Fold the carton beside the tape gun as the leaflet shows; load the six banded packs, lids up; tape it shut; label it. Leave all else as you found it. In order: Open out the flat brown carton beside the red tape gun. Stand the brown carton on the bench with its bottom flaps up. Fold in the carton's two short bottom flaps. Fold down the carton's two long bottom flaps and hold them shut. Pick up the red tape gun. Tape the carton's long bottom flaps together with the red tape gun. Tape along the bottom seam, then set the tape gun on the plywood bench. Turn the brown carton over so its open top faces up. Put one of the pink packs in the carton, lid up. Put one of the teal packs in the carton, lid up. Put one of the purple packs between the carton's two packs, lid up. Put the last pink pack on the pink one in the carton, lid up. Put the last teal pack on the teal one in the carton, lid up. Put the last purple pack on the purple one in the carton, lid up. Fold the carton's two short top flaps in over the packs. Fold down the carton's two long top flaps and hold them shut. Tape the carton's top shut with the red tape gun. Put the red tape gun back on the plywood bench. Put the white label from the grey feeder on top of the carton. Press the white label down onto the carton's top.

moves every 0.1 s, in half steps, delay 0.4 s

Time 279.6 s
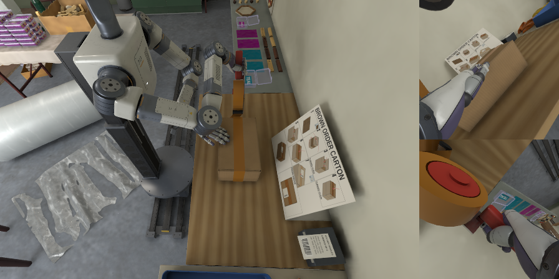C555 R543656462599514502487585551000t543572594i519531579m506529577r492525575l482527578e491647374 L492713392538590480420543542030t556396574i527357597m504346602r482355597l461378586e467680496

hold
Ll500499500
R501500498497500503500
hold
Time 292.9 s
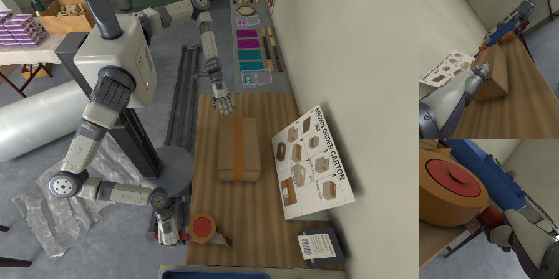C555 R454735283505598480529480406000t544573593i519534579m506529577r492526576l482528579e367663323 L505700438508596472475529593030t556396574i527356597m505346602r482355597l460377585e480618542

R500502500501500502500t501497502i501503502m500503502l499501501
Rt499481515i501506516m499513517r498512516l496513514
R500502500t492461525i503525537m499530535r496538537l493541528
Rt476442526i502537539m499542539r496549539l493561523
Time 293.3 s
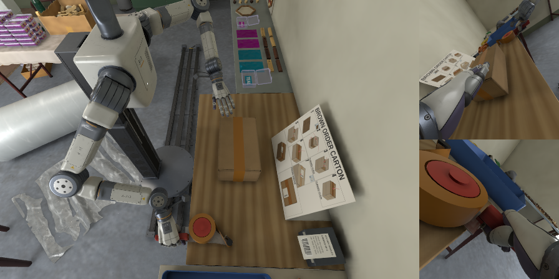C555 R454735282506598480528479406000t543571595i519534580m506529578r492526577l481528581e367663324 L505700438507596473475528593030t556396574i527356597m505346602r482355597l460377585e480618542

Rt481461516i502529525m499529526r498535525l496537513
Rt484478506i499520509m499521512r500517507l500514500
Rt491495501i499512504m499511505r500509502l500501500
Rt493497500i499510502m500509503r500508502
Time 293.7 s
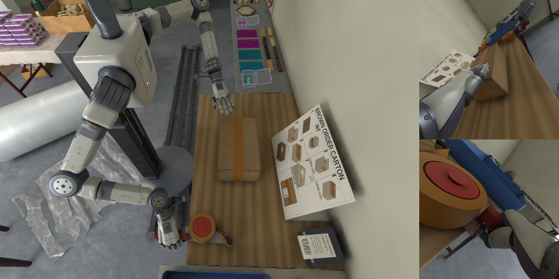C555 R454735282505598480528479406000t540546614i521547608m505547604r489547605l475552604e367663324 L505700438507596473475528593030t556396574i527356597m505346602r482355597l460377585e480618542

Rm500506502r500507502l500504500
Rt497498500i500503500
hold
Rt499499500
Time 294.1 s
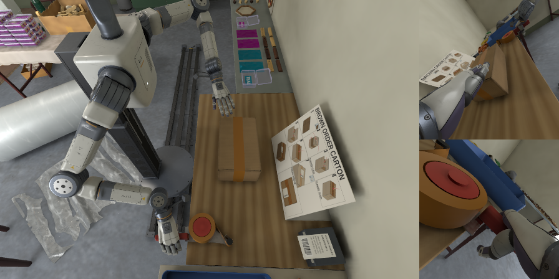C555 R454735282505598480528480406049t518515625i521578625m504578624r488578621l472582609e367663323 L505700438507596473475528593030t556396574i527356597m505346602r482355597l460377585e480618542

R500500500
R499476504e495486489
R500450506504504501500e491474484
R504428505513512500500e499470475
R508424498521522502500e512478471
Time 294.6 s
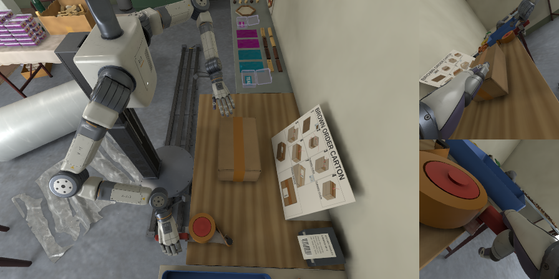C555 R454735282505598480528480406053t515512625i521581625m504581625r488581622l473583609e367663323 L505700438507596473475528593030t556396574i527356597m505346602r482355597l460377585e480618542

R512426492526526505500e524486468
R514432492528528504500e531492470
R511456495520518504500e523496480 L502500499
R504480499
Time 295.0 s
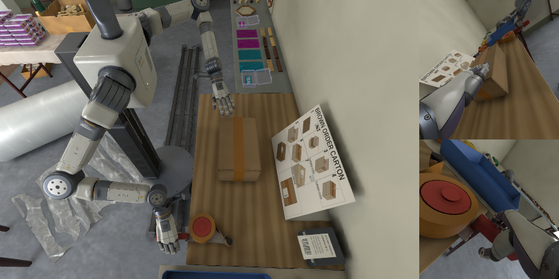C555 R454724283503599487521486403054t515512624i521581625m504581625r488581622l473583609e366658319 L505700438508596473475528593030t556396574i527356597m505346602r482355597l460377585e480618542

hold
hold
hold
hold
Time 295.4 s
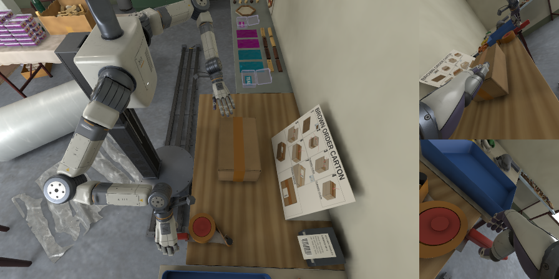C555 R456715283500600500509500400054t515512624i521581625m504581625r488581622l473583609e370657316 L505700438507596473475528593030t556396574i527356597m505346602r482355597l460377585e480618542

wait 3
R499510502500502500500t500512500i500488500m500488500r500488500l500488500
R500520506500504500500
R501526510500504500500t500512500i500488500m500488500r500488500l500489500
R501524510500504500500t500511500i500495500l500494500
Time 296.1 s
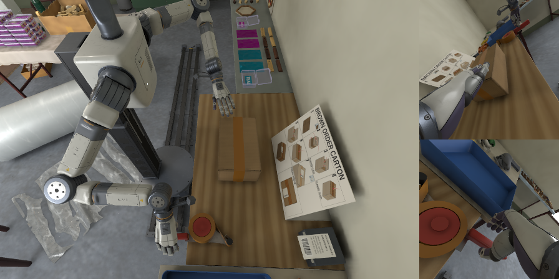C555 R456714283500600500509500400054t515512624i521581625m504581625r488581622l473583609e371657315 L505700438507596473475528593030t556396574i527356597m505346602r482355597l460377585e480618542

R500516506t500503500i500495500m500495500r500495500l500495500
Rt500504500i500495500m500495500r500495500l500495500
Rt500503499i500499500m500499500r500495500l500495500
Rt501513497i500495499m500497499r500498500l500498500
